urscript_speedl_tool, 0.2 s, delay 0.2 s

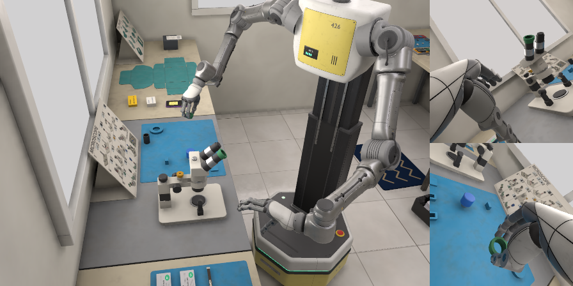R -119 1005 1621, -15 99 -5, -56 -12 -82, 31, tips 14 25 134, 26 72 136, 7 74 135, -11 46 60. L 139 963 893, -69 67 27, 62 74 -25, 104, tips 9 10 133, 25 -112 135, 6 -113 135, -11 -113 131. Base. Camera 1891, 0 59 81, 100 -1 0

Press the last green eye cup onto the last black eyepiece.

speedl(in_tool([0.172, 0.122, -0.104, -0.27, -0.22, 0.12]), a=5) # right
rq_move(215) # right
set_thumb([0.000, 0.000, 0.000]) # right
set_index([0.000, 0.000, 0.000]) # right
set_middle([0.000, 0.000, 0.000]) # right
set_ring([0.000, 0.000, 0.000]) # right
speedl(in_tool([0.000, 0.000, 0.000, 0.00, 0.00, 0.00]), a=5) # left
rq_move(0) # left
set_thumb([0.000, 0.000, 0.000]) # left
set_index([0.000, 0.000, 0.000]) # left
set_middle([0.000, 0.000, 0.000]) # left
set_ring([0.000, 0.000, 0.000]) # left
set_base([0.000, 0.000, 0.00])
